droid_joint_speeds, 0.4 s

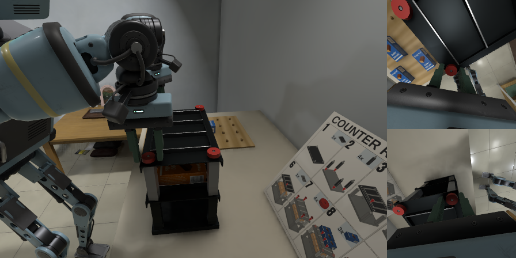R joints 120 24 -77 58 86 -105 110, 635 -212 1062, 0 1 -100, -97 -26 0, 35. L joints 126 7 -88 65 99 -98 26, 571 22 1063, 0 0 -100, -54 -84 0, 35. Torso joints 424. Base. Camera 788 -532 1307, -16 86 -48, 99 17 -2

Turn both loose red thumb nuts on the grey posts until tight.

[0.00, 0.00, 0.00, 0.01, 0.00, 0.00, 0.00, 1.00, 0.00, 0.00, 0.00, 0.00, 0.00, 0.00, 0.01, 1.00, 0.000, 0.000, 0.000, 0.000]
